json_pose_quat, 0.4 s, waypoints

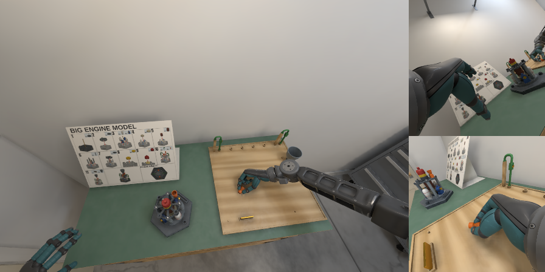R 459 -210 22, -43 56 -71, 79 61 0, 2, tips 15 34 124, 16 58 125, 6 43 73, -10 40 65. L 299 376 149, 64 -42 -64, -55 34 -76, 96, tips 15 12 123, 21 -106 124, 4 -106 125, -13 -107 122. Base. Camera 235 -9 722, 62 -8 -78, -12 -99 0
{"right": {"position": [0.459, -0.210, 0.022], "rotation": [0.341, -0.408, -0.829, -0.170], "gripper": 0.002, "thumb": [0.015, 0.034, 0.124], "index": [0.016, 0.058, 0.125], "middle": [0.006, 0.043, 0.073], "ring": [-0.010, 0.040, 0.065]}, "left": {"position": [0.299, 0.376, 0.149], "rotation": [0.196, -0.436, 0.795, -0.373], "gripper": 0.096, "thumb": [0.015, 0.012, 0.123], "index": [0.021, -0.106, 0.124], "middle": [0.004, -0.106, 0.125], "ring": [-0.013, -0.107, 0.122]}, "base": [0.000, 0.000, 0.000]}

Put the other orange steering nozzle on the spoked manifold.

{"right": {"position": [0.457, -0.204, 0.040], "rotation": [0.331, -0.407, -0.835, -0.164], "gripper": 0.000, "thumb": [0.016, 0.039, 0.123], "index": [0.017, 0.055, 0.124], "middle": [0.006, 0.043, 0.069], "ring": [-0.010, 0.040, 0.060]}}
